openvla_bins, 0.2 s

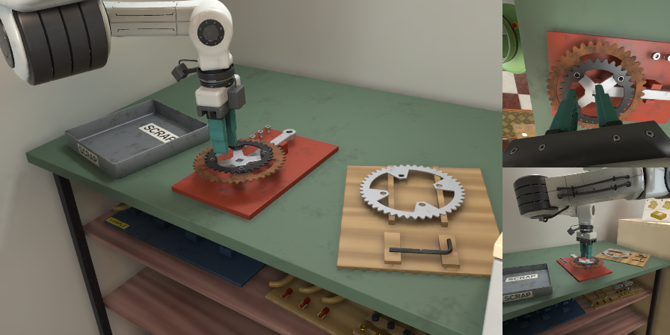R -50 -48 1091, 9 87 48, 39 -48 79, 29. Base. Camera 575, -9 -87 -48

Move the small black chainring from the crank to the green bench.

122 136 114 131 150 140 79 128 128 128
